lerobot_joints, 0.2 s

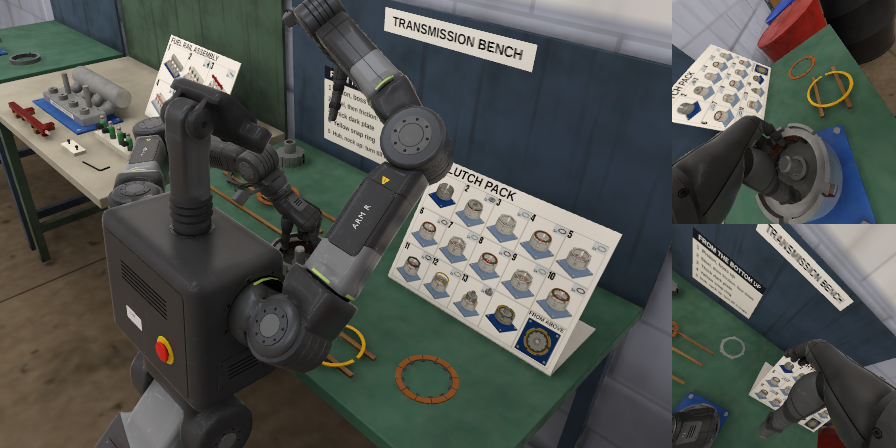R joints 138 6 -78 75 -88 104 -110, 435 49 1271, 0 0 -100, 100 0 0, 96, tips 15 -12 123, 21 106 124, 4 106 125, -13 107 122, -28 104 102. L joints 93 58 -82 137 85 -58 12, 333 94 945, 4 -2 -100, -36 93 -3, 46, tips 8 0 125, 16 -81 126, 5 -40 64, -9 -38 59, -21 -38 54. Torso joints 237. Base. Camera -355 -711 1713, 59 60 -55, 72 -69 2
{"right_j1.pos": 137.7, "right_j2.pos": 5.7, "right_j3.pos": -78.0, "right_j4.pos": 74.5, "right_j5.pos": -87.8, "right_j6.pos": 103.6, "right_j7.pos": -110.4, "right_grip.pos": 100, "right_thumb_x.pos": 14.9, "right_thumb_y.pos": -12.0, "right_thumb_z.pos": 123.1, "right_index_x.pos": 21.1, "right_index_y.pos": 105.7, "right_index_z.pos": 124.2, "right_middle_x.pos": 3.9, "right_middle_y.pos": 106.3, "right_middle_z.pos": 125.3, "right_ring_x.pos": -12.6, "right_ring_y.pos": 106.7, "right_ring_z.pos": 121.6, "right_little_x.pos": -28.2, "right_little_y.pos": 104.4, "right_little_z.pos": 102.2, "left_j1.pos": 93.1, "left_j2.pos": 58.0, "left_j3.pos": -81.6, "left_j4.pos": 137.4, "left_j5.pos": 84.9, "left_j6.pos": -57.8, "left_j7.pos": 12.1, "left_grip.pos": 48, "left_thumb_x.pos": 8.3, "left_thumb_y.pos": 0.4, "left_thumb_z.pos": 124.9, "left_index_x.pos": 15.7, "left_index_y.pos": -80.9, "left_index_z.pos": 126.4, "left_middle_x.pos": 5.0, "left_middle_y.pos": -40.4, "left_middle_z.pos": 64.0, "left_ring_x.pos": -9.3, "left_ring_y.pos": -37.8, "left_ring_z.pos": 59.1, "left_little_x.pos": -20.9, "left_little_y.pos": -37.9, "left_little_z.pos": 54.3, "t1.pos": 237.2, "forward.pos": 0.0, "left.pos": 0.0, "turn_left.pos": 0.0}

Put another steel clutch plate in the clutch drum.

{"right_j1.pos": 137.7, "right_j2.pos": 5.7, "right_j3.pos": -78.0, "right_j4.pos": 74.5, "right_j5.pos": -87.8, "right_j6.pos": 103.6, "right_j7.pos": -110.4, "right_grip.pos": 100, "right_thumb_x.pos": 14.9, "right_thumb_y.pos": -12.0, "right_thumb_z.pos": 123.1, "right_index_x.pos": 21.1, "right_index_y.pos": 105.6, "right_index_z.pos": 124.3, "right_middle_x.pos": 3.9, "right_middle_y.pos": 106.3, "right_middle_z.pos": 125.3, "right_ring_x.pos": -12.6, "right_ring_y.pos": 106.7, "right_ring_z.pos": 121.6, "right_little_x.pos": -28.2, "right_little_y.pos": 104.3, "right_little_z.pos": 102.2, "left_j1.pos": 92.2, "left_j2.pos": 58.1, "left_j3.pos": -82.1, "left_j4.pos": 137.7, "left_j5.pos": 83.4, "left_j6.pos": -57.2, "left_j7.pos": 12.4, "left_grip.pos": 90, "left_thumb_x.pos": 6.9, "left_thumb_y.pos": 27.8, "left_thumb_z.pos": 114.6, "left_index_x.pos": 15.5, "left_index_y.pos": -106.7, "left_index_z.pos": 122.2, "left_middle_x.pos": 5.0, "left_middle_y.pos": -40.4, "left_middle_z.pos": 63.9, "left_ring_x.pos": -9.5, "left_ring_y.pos": -37.9, "left_ring_z.pos": 58.6, "left_little_x.pos": -20.5, "left_little_y.pos": -38.0, "left_little_z.pos": 54.4, "t1.pos": 237.2, "forward.pos": 0.0, "left.pos": 0.0, "turn_left.pos": 0.0}
